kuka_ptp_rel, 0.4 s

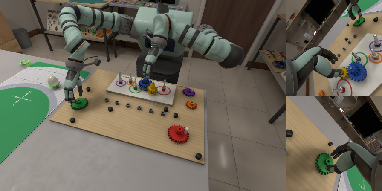R joints 131 72 -102 93 -119 63 -140, 715 -227 49, 0 0 -100, 100 0 0, 30, tips 13 18 105, 20 61 105, 6 60 105. L joints 114 49 -54 119 113 -130 128, 547 31 115, 0 0 -100, -99 11 0, 29, tips 12 -19 104, 20 -60 105, 5 -60 105. Torso joints 36. Base. Camera 1075 151 482, -71 -19 -67, -29 96 3

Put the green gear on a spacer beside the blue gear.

R: PTP_REL {A1 -0.31, A2 -0.11, A3 -0.05, A4 -0.08, A5 -0.04, A6 -0.25, A7 0.16}
L: PTP_REL {A1 -9.61, A2 3.07, A3 10.17, A4 -9.06, A5 -6.78, A6 1.90, A7 -17.93}
L: GRIP(29.3)
SET_torso({t1 1.2})
